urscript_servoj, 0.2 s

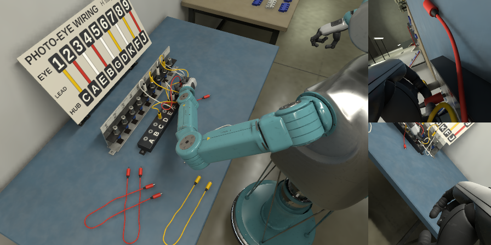R joints 51 90 -48 125 97 -51 -14, 387 -321 192, 0 0 -100, 70 72 0, 14, tips 17 26 106, 17 67 108, 6 44 74. L joints 41 46 -57 83 -4 -5 -11, 632 260 56, 89 20 -40, -24 97 -6, 1, tips 17 -35 106, 18 -57 108, 6 -46 62. Torso joints 350. Base. Camera -137 666 909, 52 -29 -80, -49 -87 0
servoj([0.8866, 1.5771, -0.8409, 2.1860, 1.6916, -0.8967, -0.2385]) # right
rq_move(218) # right
set_thumb([0.017, 0.026, 0.106]) # right
set_index([0.017, 0.067, 0.108]) # right
set_middle([0.006, 0.044, 0.074]) # right
servoj([0.7161, 0.8042, -1.0008, 1.4568, -0.0641, -0.0904, -0.1910]) # left
rq_move(252) # left
set_thumb([0.017, -0.035, 0.106]) # left
set_index([0.018, -0.057, 0.108]) # left
set_middle([0.006, -0.046, 0.062]) # left
set_torso([0.350])
set_base([0.000, 0.000, 0.0000])

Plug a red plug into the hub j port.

servoj([0.8881, 1.5717, -0.8392, 2.1835, 1.6890, -0.9020, -0.2358]) # right
set_middle([0.006, 0.043, 0.073]) # right
servoj([0.7030, 0.7900, -0.9919, 1.4299, -0.0728, -0.0744, -0.1954]) # left
rq_move(255) # left
set_thumb([0.021, -0.056, 0.093]) # left
set_index([0.024, -0.037, 0.094]) # left
set_base([0.000, 0.000, 0.0003])
